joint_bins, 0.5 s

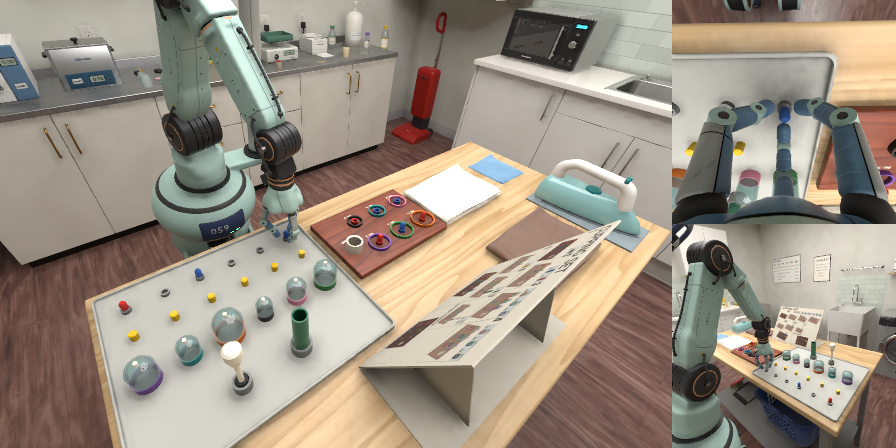R joints -14 6 130 -4 34 -43, 315 81 32, 0 0 -100, 51 86 0, 27, tips 0 -21 146, 19 11 146, -19 11 147. Torso joints 204. Base. Camera 872 -198 588, -60 47 -65, 60 80 4

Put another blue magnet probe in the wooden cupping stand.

128 128 128 128 128 128 17 128 136 128 122 125 128 135 124 129 128 128 128 128
